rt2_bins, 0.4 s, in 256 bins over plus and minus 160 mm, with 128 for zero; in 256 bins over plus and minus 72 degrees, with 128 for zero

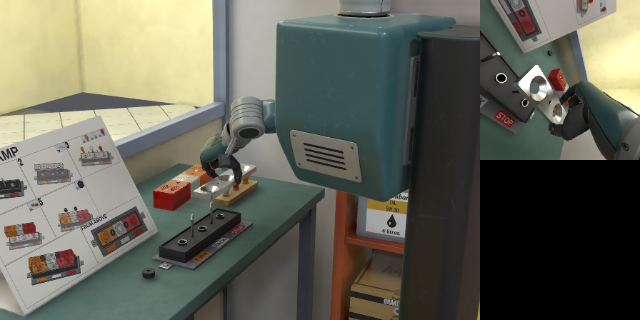R 575 -302 121, 12 -52 -85, 97 24 -1, 28, tips 15 16 124, 15 74 125, 6 45 63, -10 42 56, -22 42 51. Base. Camera -418 795 636, 62 -72 -30, -76 -65 0

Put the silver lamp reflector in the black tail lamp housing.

0 112 195 126 128 128 127 219 128 128 128 128 128 128 128 128 128 128 128 128 128 128 128 128 128 128
